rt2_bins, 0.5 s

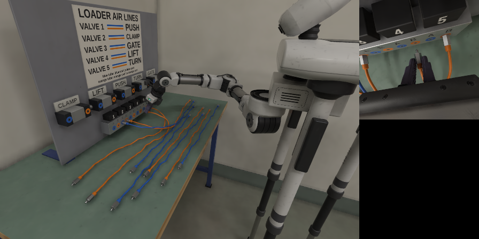R 838 -80 75, 49 1 -87, 2 -100 0, 14. Base. Camera 276 750 503, 36 -82 -44, -91 -41 2

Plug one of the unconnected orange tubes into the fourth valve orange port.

0 130 128 125 128 128 128 255 128 128 128
